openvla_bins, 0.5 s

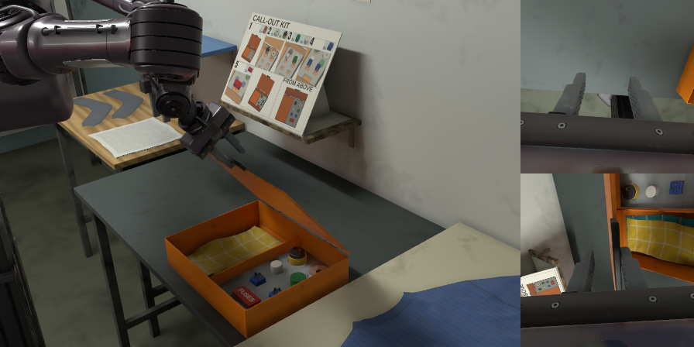R -58 -39 1260, 53 53 66, -62 78 -14, 30. L -279 -165 1631, 6 89 45, 59 33 -74, 50. Base. Camera 1646, -6 -89 -45

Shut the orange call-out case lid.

99 174 126 134 130 119 70 128 128 128 128 128 128 117 128 128 128
